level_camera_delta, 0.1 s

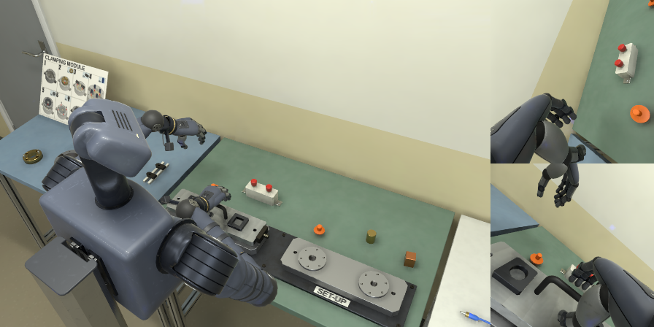R -174 1115 1035, 14 94 31, 39 -34 85, 50, tips 15 14 124, 21 79 126, 4 79 125, -12 80 122, -28 82 109. L -256 1025 1267, -1 94 34, -93 12 -35, 44, tips 15 -17 125, 21 -77 126, 4 -77 126, -13 -77 122, -28 -79 109. Camera 2078, -4 67 74, 100 6 0

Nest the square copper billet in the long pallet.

R500480500t500500500i500500500m500500500r500500500l500500500 L500500500500500500501t500499500i500500500m500500500r500500500l500500500
